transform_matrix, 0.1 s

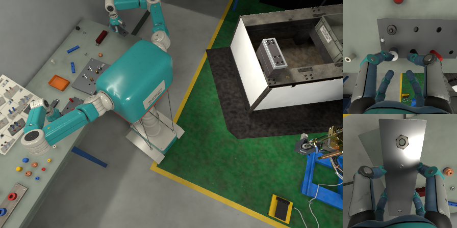R 496 -300 140, -1 0 -100, 72 70 -1, 53, tips 0 -35 123, 34 0 122, 0 32 123, -31 0 122. L 296 461 99, 0 -1 -100, 87 -50 1, 42, tips 0 28 123, 27 0 123, 0 -28 123, -27 0 123. Base. Camera -574 390 1298, 25 -31 -92, -79 -62 -1
right matrix: -0.698 0.716 -0.011 0.496 0.716 0.698 0.001 -0.300 0.008 -0.007 -1.000 0.140; gripper: 0.053; thumb: 0.000 -0.035 0.123; index: 0.034 0.000 0.122; middle: 0.000 0.032 0.123; ring: -0.031 0.000 0.122
left matrix: 0.498 0.867 0.002 0.296 0.867 -0.498 -0.011 0.461 -0.009 0.007 -1.000 0.099; gripper: 0.042; thumb: 0.000 0.028 0.123; index: 0.027 0.000 0.123; middle: 0.000 -0.028 0.123; ring: -0.027 0.000 0.123
base: 0.000 0.000 0.000

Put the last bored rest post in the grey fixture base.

right matrix: -0.698 0.716 -0.010 0.497 0.716 0.698 0.001 -0.300 0.008 -0.007 -1.000 0.141; gripper: 0.038; thumb: 0.000 -0.029 0.121; index: 0.028 -0.003 0.121; middle: 0.003 0.029 0.122; ring: -0.030 -0.003 0.122
left matrix: 0.506 0.863 0.002 0.291 0.863 -0.506 -0.009 0.477 -0.007 0.006 -1.000 0.082; thumb: 0.000 0.027 0.123; index: 0.028 0.000 0.123; middle: 0.000 -0.027 0.123
